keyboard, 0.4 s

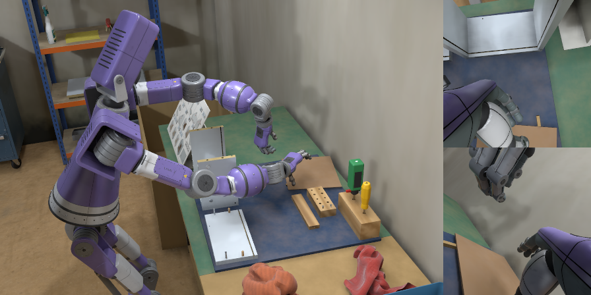R 238 1079 1704, 44 79 43, 43 -60 67, 96, tips 15 -12 123, 21 106 124, 4 106 125, -12 107 121. L 139 984 1772, 55 63 54, 55 -76 33, 24, tips 15 -28 125, 21 -66 125, 4 -67 125, -12 -67 121. Base. Camera 1999, -3 49 87, 100 6 0

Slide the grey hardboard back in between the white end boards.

R> x1 L> d17 f23 w10 i5 e15 l3
